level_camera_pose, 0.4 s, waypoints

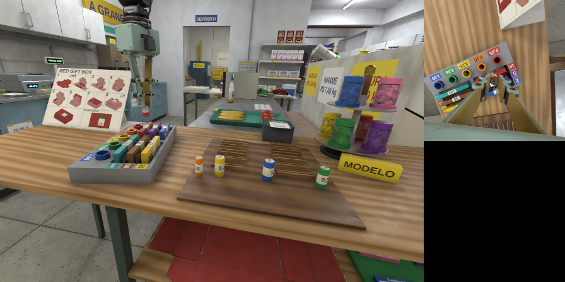R -249 112 720, 1 100 -1, 50 1 86, 21. Camera 275, 1 34 94, 100 -4 0
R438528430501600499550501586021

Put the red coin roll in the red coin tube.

R427535437500600500550500586000
